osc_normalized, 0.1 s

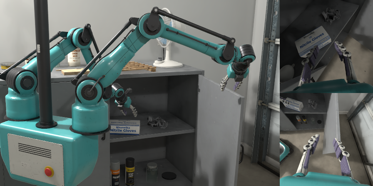R 526 -657 437, 63 32 -71, 46 -89 0, 51. L 702 -40 173, 70 0 -72, 0 -100 0, 58. Camera -1092 -904 777, 89 40 -23, 41 -91 2

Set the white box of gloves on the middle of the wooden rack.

[0.024, 0.116, -0.065, -0.054, -0.016, 0.049, 0.23, 0.093, 0.090, -0.064, 0.002, -0.004, 0.081, 0.06]
